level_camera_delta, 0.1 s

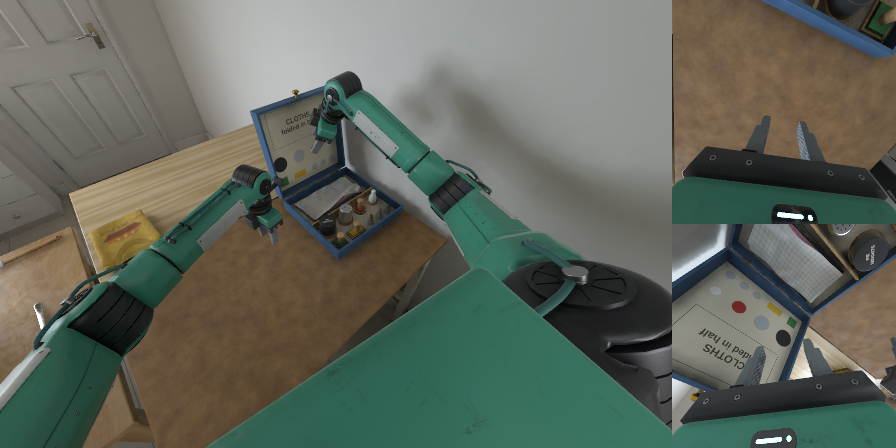R -63 439 726, -39 86 34, -5 35 -93, 56. L -201 610 485, 0 100 0, 79 0 -61, 40. Base. Head -31 49. Camera 1519, 0 75 66, 100 0 0

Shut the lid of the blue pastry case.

R502479512502511510500 L500500500 B500500500
